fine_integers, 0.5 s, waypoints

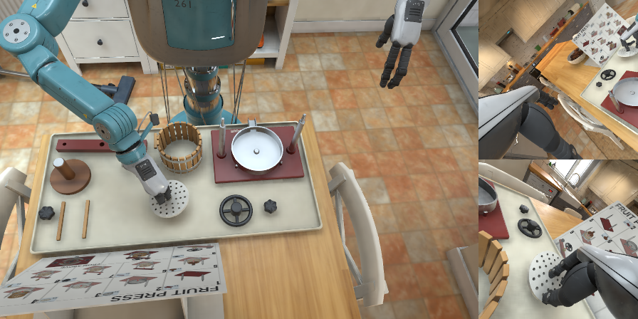R 586 -125 59, 1 1 -100, 86 51 1, 11, tips 16 21 127, 27 60 128, 5 33 91. L 424 391 329, 0 0 -100, -98 17 0, 96, tips 15 12 123, 21 -106 124, 4 -106 125. Base. Camera 932 -12 860, -47 10 -88, 10 99 6
58590,-12458,5880,15592,27219,187,1097,1563,2058,12672,2725,5976,12807,541,3334,9148,42367,39050,32870,-20176,24035,19,9600,1522,1199,12310,2118,-10567,12424,411,-10620,12529,0,0,0

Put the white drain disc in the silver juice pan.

58743,-10567,10957,15589,27223,191,0,1852,3140,12535,2460,5112,12616,551,3349,9183,42353,39080,32897,-20176,24035,17,9600,1522,1199,12310,2118,-10567,12424,411,-10620,12530,-1,1,-2
